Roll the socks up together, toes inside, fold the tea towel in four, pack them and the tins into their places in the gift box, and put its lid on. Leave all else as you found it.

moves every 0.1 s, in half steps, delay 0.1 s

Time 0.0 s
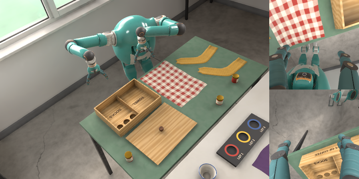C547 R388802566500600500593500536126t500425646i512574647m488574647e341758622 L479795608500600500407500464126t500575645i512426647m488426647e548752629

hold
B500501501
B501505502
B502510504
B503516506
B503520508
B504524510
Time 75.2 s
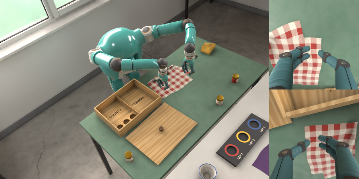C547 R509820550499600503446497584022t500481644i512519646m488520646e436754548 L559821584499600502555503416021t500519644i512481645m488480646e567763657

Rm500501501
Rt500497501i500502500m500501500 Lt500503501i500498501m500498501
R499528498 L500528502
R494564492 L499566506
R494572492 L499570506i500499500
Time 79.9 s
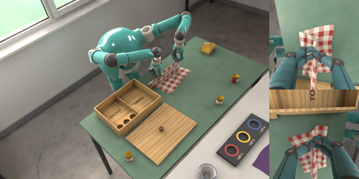C547 R498807566492599507433490573000t500496642i512506644m488506644e429743548 L542807608492599507567510427000t500505642i512493644m488494644e566757676

R477470535505492505500 L467472547507492506500i500517492
R477472535507492506500 L467474547507492506500
R479474536507494506500 L467476549507494506500
R479476536507494506500 L467476549507494506500t500480488
R477476535507492506500 L469474550507492506500
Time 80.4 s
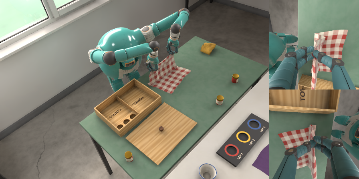C547 R491798577486598511428482567000t500496642i512506644m488506644e427739549 L531799622486598511572518433000t500505642i512493645m488494644e564755685

R477474535507492506500 L467474549506492508500
R477474535507492506500 L467476549506492508500
R477476533507492506500 L469476548507494506500
R486484523e500488508 L480484532505496503500
Re499490506 L493494513
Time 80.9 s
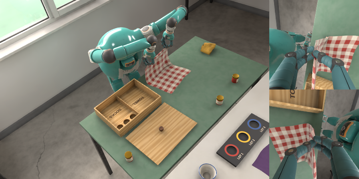C547 R485791587480597516424475560000t500496642i512506644m488506644e427736551 L522791635480597515576525440000t500505642i512493645m488494644e560754694

hold
hold
R499502498
hold
hold
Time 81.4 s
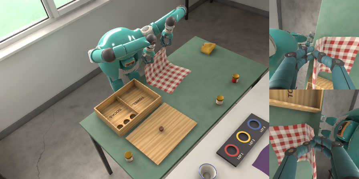C547 R484790588480597516424474559000t500496642i512506644m488506644e426735551 L521790637479596516576526441000t500505642i512493645m488494644e560754694

hold
hold
hold
hold
hold
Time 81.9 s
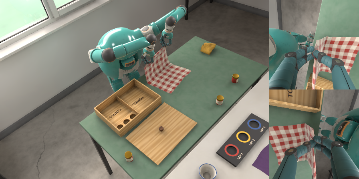C547 R484790589480597516424474559000t500496642i512506644m488506644e426735551 L521790637479596516576526441000t500505642i512493645m488494644e560754694

hold
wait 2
R516522485495500495500 L518520486497500495500
R532542473492500490500 L531540475492500490500
R537550468490500489500 L538548470489500487500
R537548468489500487500 L538548470489500487500
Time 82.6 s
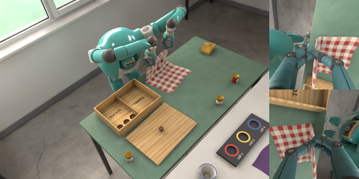C547 R487794586483598514423478560000t500496642i512506644m488506644e427737551 L524795635483598514577522440000t500505642i512493645m488494644e560754695

R536548470489502487500 L538548470489500487500
R537548468489502487500 L538548470489500487500
R537548468489500487500 L538548470489500487500
R537546468491500487500 L539546469491500487500
R537542468494500490500 L539542469494500490500
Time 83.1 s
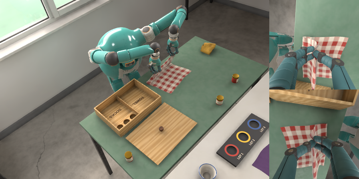C547 R497807578494600504421493561000t500496642i512506644m488506644e431742550 L534807627494600504579507439000t500505642i512493645m488494644e560755695

R537540466 L539538469
R539538467 L541538469
R539536467 L543536468
R537534468 L541534469
R537534468 L539534469
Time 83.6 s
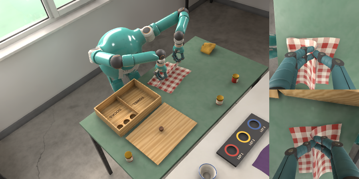C547 R509818569498600502421497561000t500496642i512506644m488506644e437750550 L546819618498600502579503438000t500505642i512493645m488494644e563757690

R537534466 L541534469
R539534467 L541534469e508508475
R539534469 L541534469e507504473
R535532470 L538532470
R527530476 L528530478
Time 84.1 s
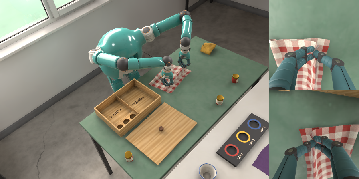C547 R519827561498600502421497561000t500496642i512506644m488506644e445759554 L556828610498600502579503438000t500505642i512493645m488494644e565760683

R516528485 L517530488
R503526495 L505528497
R496522501t500519488 L497524503t500481489
R496514501t500513492i500489495m500489495 L497514503t500486493i500512495m500512495
R498506500t500499500i500500499m500499500 Lt500500499i500501499m500500499
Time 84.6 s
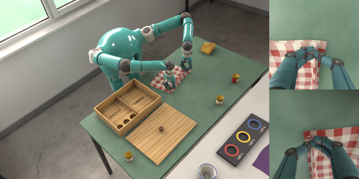C547 R521834559498600502421498561000t500496642i512506644m488506644e448765557 L559834607498600502579502438000t500505642i512493645m488494644e567762679

Rt500490503i500508502m500507502 Lt500509503i500494502m500493502
Rt500488503i500509502m500509502 Lt500511503i500492502m500492502
R500500500t500488503i500509502m500509502 Lt500511504i500492502m500491503
Rt500495501i500504501m500505501 Lt500505501i500496500m500496501
Rm500501501 Lt500501500i500499500
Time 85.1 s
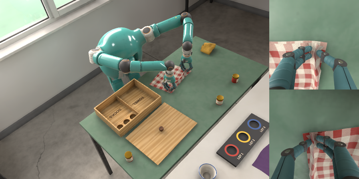C547 R521834558498600502421498561011t500485645i512514646m488514646e448765556 L559835608498600502579502438011t500515645i512486647m488487646e566762680

Rt500498500i500503500m500503500 Lt500502500i500497500m500497500
Lm500497500
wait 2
Rt500496500i500504500m500504500 Lt500504500i500497500m500497500
Rm500503500 Li500497500m500497500
Li500497500
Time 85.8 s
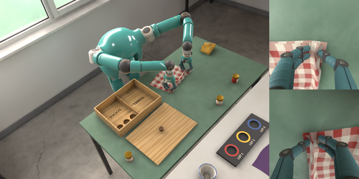C547 R521834558498600502421498561022t500480645i512519646m488519646e448765556 L559835608498600502579502438021t500520646i512481647m488481647e566762680

hold
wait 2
R503500497t500497500i500503500m500504500 L502498499t500504500i500496500m500496500
R505498495t500496500i500504500m500505500 L507498496
R508498494t500493500i500507500m500507500 L508498494t500507500i500493500m500493500
R509494496t500496500i500504500m500504500 L508494494t500503500i500497500m500497500
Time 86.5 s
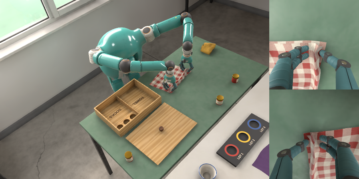C547 R522834558498600502421498562030t500476646i512523646m488523647e449766557 L559835607498600502579502438030t500524646i512477647m488477647e567762679

R507474496t500495500i500505500m500505500 L505474495t500505500i500495500m500495500
R502454500500504500500 L503456495500502500500
R492452516498518500500 L498454491498518500500m500497500
R482462537498534500500 L489462487498536500500
R471474559498554500500e474448489 L482472481498554500500e502498492
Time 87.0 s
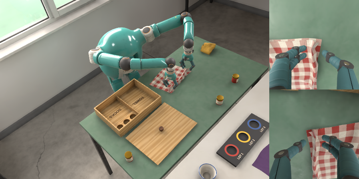C547 R523826559499600501425498566043t500469646i512529646m488529647e449761558 L560827605498600501575502434042t500530646i512471647m488471647e566761679

R463482573498568500500e473444493 L479480476499568498500e502498474
R459486580500574500500e477446500 L474488473499574498500e503500470
R463490581500576500500t500499500i500501500m500501500 L470492472500574500500t500501500i500499500m500499500e503500470
R473496582501576496500 L465494468501574502500
R481496582502576492500i500502500 L461496465503574505500t500502500i500498500m500498500
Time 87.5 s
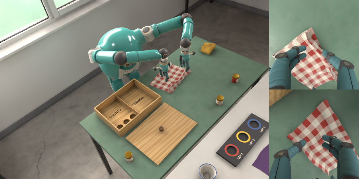C547 R514821576500600500470500595044t500469646i512530646m488530647e443747558 L555822600499600500530501404043t500531646i512470647m488471647e567760672

R489500584502574492500t500499500i500501500m500501500 L458500463504574507500
R495504585502574492500t500498500i500502500m500502500 L454504460506574508500m500498500
R499504586502576490500i500501500 L453504457506574508500
R499504578501570490500t500499500m500501500 L454504460506568508500e492508434
R498504547501542494500 L471502476503542505500
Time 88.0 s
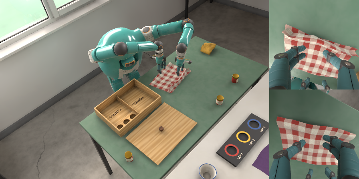C547 R511821601508600498545498589047t500467646i512532646m488532647e444736569 L543822588495600507454504411047t500533646i512469647m488468647e567764655

R500500516500516498500
hold
hold
R495536488502496499500 L500536500
R489566479 L500566498500496500500
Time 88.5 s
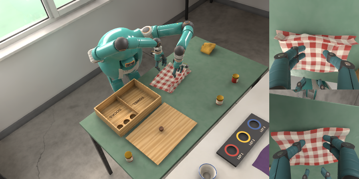C547 R510822607510599496562497579048t500467646i512532646m488532647e446733575 L539822585494599510438504421047t500533646i512469647m488468647e567764650

R492562482500498500500 L502562499
R498540491 L502540499
R498528500 L500528500
R498524501 L500524500
R500514500 L500516500
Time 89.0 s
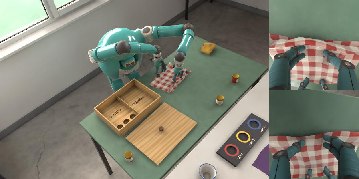C547 R509835604511599497560496580048t500467646i512532646m488532647e448738572 L539835585494599510440504420047t500533646i512469647m488468647e567769649

Rt500503500i500497500m500497500 Lt500499500m500501500
Rt500509499i500493499m500493499 Lt500492498i500506499m500506498
R502510499t500520495i500485497m500485497 L500510502t500485496i500512498m500512497
Rt500526492i500480495m500480495 Lt500480494i500517497m500516496
Rt500522492i500482495m500483495 Lt500481493i500518496m500516496
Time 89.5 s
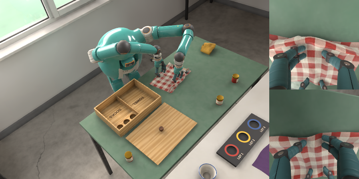C547 R509835604511599496560497580040t500471644i512528646m488528646e449738572 L539836585495599509440504420042t500529645i512469646m488471646e567770649

Rt500510497i500489498m500490497 Lt500486495i500515497m500513497
Rt500500503i500497501m500497501 Lt500496500i500507500m500506500
R500502498t500496504i500500502m500501502 L500502502t500503504i500500503m500500502
Rt500495504i500501502m500502502
Rt500494503i500504502m500504502 Lt500506504i500496503m500496502
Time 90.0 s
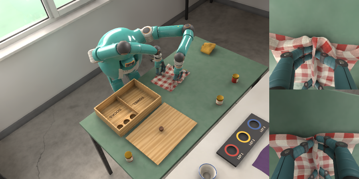C547 R509836604511599497560496580005t500491641i512512643m488512643e449739572 L539837585495599509440504420004t500509640i512488642m488488643e567770649

R500504498t500490503i500507503m500507502 L498504501t500509503i500492503m500493502
Rt500488503i500510503m500509502 Lt500512503i500489503m500491502
Rt500488503i500510503 Lt500512503i500488503
R500506498t500488503i500510503m500505501 Lt500511503i500488504m500495501
Rt500493503i500505503m500501501 Lt500506503i500494503m500499501
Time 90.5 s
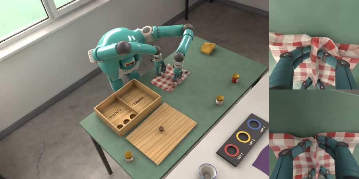C547 R509836604511599497560496580018t500483643i512516644m488519646e449739572 L538836585494599509440504420018t500517643i512484644m488481646e567770649

Rt500502500i500498500m500495499 Lt500496500i500502501m500505499
R501510496t500512497i500491498m500489497 Lt500487496i500509498m500512497
Rt500520493i500485495m500483494 Lt500480492i500515495m500517494
R500508498t500520492i500484495m500484494 L500508502t500480491i500516495m500516494
Rt500517492i500485495m500486495 Lt500486494i500512497m500512496
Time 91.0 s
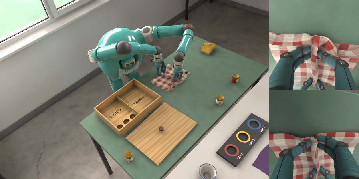C547 R510836604511599497560496580008t500488642i512514644m488513644e449739572 L539837585494599509440504420007t500511641i512487643m488487644e567770649

R500504498t500511495i500488497m500492497 L498502501t500492498i500507499m500508498
Rt500512495i500487496m500491497 Lt500491497i500508498m500509497
R500506498t500516492i500484494m500488495 L500504502t500487494i500511496m500513495
R501506496t500517492i500483494 Lt500485492i500513495m500515494
Rt500518491i500482494m500487495 L497504503t500483491i500515494m500516493
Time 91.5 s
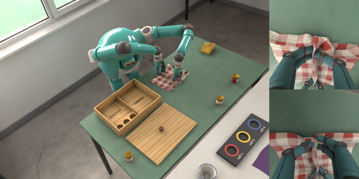C547 R510836603511599497560496580003t500491641i512513644m488509643e449739572 L538837585495599509440504420000t500508641i512491643m488490644e567770649

R503506497i500482493m500487494 Lm500516493
Ri500481493 Lt500482490
Rt500518490m500487494 Li500515494
Lm500516492
R501504496 L500502502
R501488496i500481492 L499486504
R500468498i500480492m500486494 L500466502m500517492
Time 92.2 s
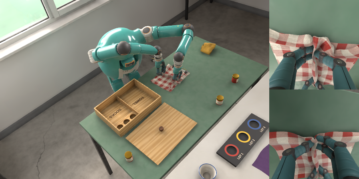C547 R510836603511599497560496580001t500492641i512513645m488508644e449739571 L538837586494599509440504420000t500508641i512491644m488490645e567770649

R500454500m500485493 L500452500i500516493
R500454500t500516492i500481492 L500454502t500481490e499478504
R500472500m500484493 L500472500e498484500
R500490500 Le500494500
Rt500516491i500482491 L500502500
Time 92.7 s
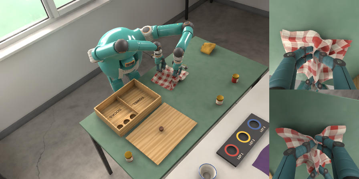C547 R510826603511599497560496580000t500496640i512509645m488508645e446734572 L538826586494599509440504420000t500508642i512491645m488491644e567765650

Rt500517491i500481491m500483492 Li500517492
Lt500481489m500517492
hold
R500494500t500517490m500482491 L500492500
R500464502i500480490 L500464498
R499434504t500518490 L501434496
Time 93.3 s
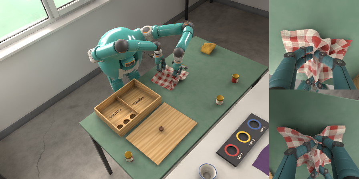C547 R510826603511599497560496580000t500496641i512509646m488508645e446734572 L538826586494599510440504420000t500508642i512491645m488491645e567765650

R497422505 L501422496
R497422503 L502422499
R499422504 L503424497
R499422504 L503422497e489468493
R497422503t500518489 L501422496
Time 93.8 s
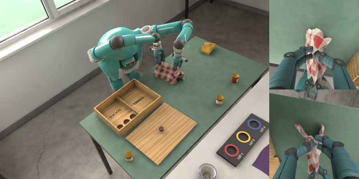C547 R510808604511599497560496580000t500496641i512509646m488508645e440726573 L538808585494599509440504420000t500508642i512491645m488491645e565759649

R495430505 L501428496
R497458505 L501458496
L502490499
hold
hold
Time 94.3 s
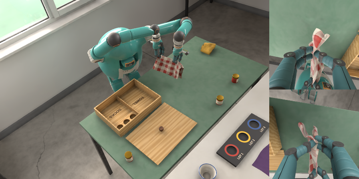C547 R509791604511599497560496580000t500496641i512509646m488508645e436722574 L538792584494599509440504420000t500508642i512491645m488491645e563753647

L502502499500500500500
hold
L502502499
hold
hold
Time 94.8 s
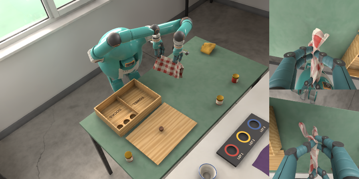C547 R509791604511599497560496580000t500496641i512509646m488508645e436722574 L538792584494599510440504420000t500508642i512491645m488491645e563753647

hold
hold
hold
hold
hold
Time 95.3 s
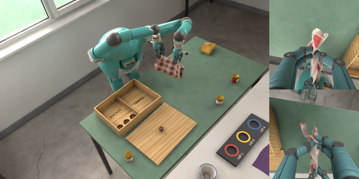C547 R509791604511599497560496580000t500496641i512509646m488508645e436722574 L538792584494599510440504420000t500508642i512491645m488491645e563753647

hold
hold
hold
hold
hold
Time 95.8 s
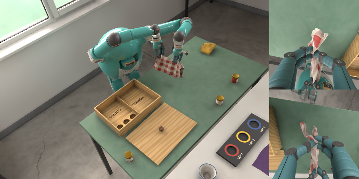C547 R509791604511599497560496580000t500496641i512509646m488508645e436722574 L538792584494599510440504420000t500508642i512491645m488491645e563753647

hold
hold
hold
hold
hold
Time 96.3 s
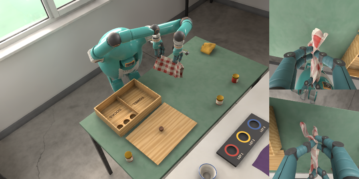C547 R509791604511599497560496580000t500496641i512509646m488508645e436722574 L538792584494599510440504420000t500508642i512491645m488491645e563753647

hold
R470504480497502505500 L471504474497504503500
R442504461494506509500 L438504449492506506500
R430504449492508508500 L425504438492508508500
R430506449492510508500 L425502438492508508500
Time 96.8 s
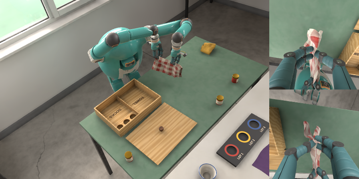C547 R506791602509599495561499579000t500496641i512509646m488508645e432720572 L534792581492599508438502422000t500508642i512491645m488491645e562754642

R432506452492510508500 L426504440490508508500e473498442
R432506452491508510500 L426504440490508508500e472496448
R430504451491508510500 L424504440490508508500
R430506451492510508500e453502465 L424506440490506508500
R432508452492510508500e455506464 L426506440491506510500
